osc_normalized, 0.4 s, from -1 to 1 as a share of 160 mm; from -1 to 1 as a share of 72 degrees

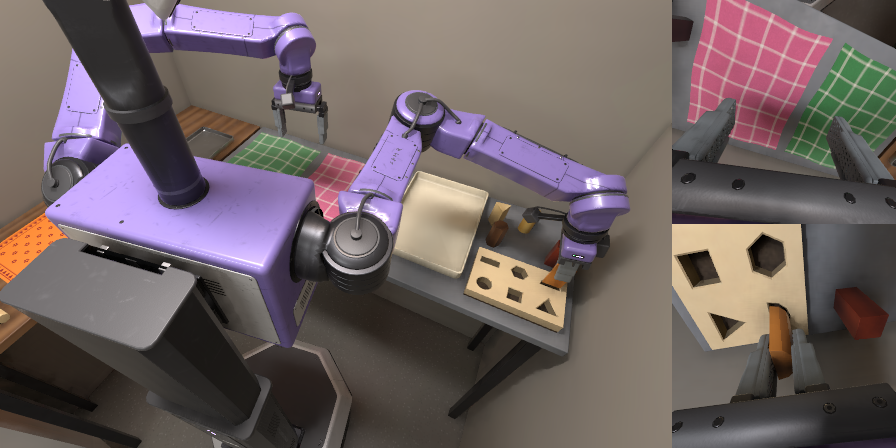R 304 -647 83, -1 -20 -98, 99 -16 3, 20. L 424 -18 233, 0 0 -100, 0 100 0, 94. Base. Camera -206 -308 693, 62 21 -76, 30 -95 -2

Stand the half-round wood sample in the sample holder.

[0.001, -0.002, -0.060, 0.000, 0.000, 0.000, 1.00, 0.000, 0.000, 0.000, 0.000, 0.000, 0.000, -1.00, 0.000, 0.000, 0.000]
